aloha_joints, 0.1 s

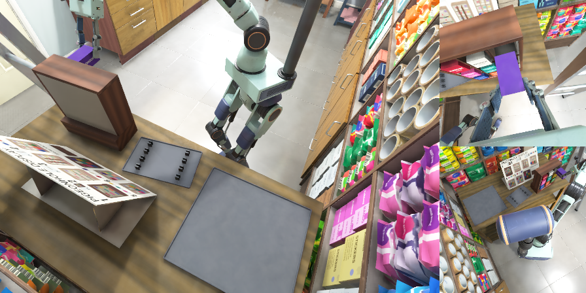R joints 35 42 5 62 24 69 -77, 647 -254 1120, 36 28 -89, 61 -79 0, 52. Torso joints 397. Base. Camera 669 684 1656, -35 -46 -82, -85 52 7
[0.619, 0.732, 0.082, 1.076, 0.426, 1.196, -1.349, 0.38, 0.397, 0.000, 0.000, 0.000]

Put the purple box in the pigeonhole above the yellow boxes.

[0.608, 0.735, 0.083, 1.071, 0.425, 1.193, -1.338, 0.36, 0.397, 0.000, 0.000, 0.000]
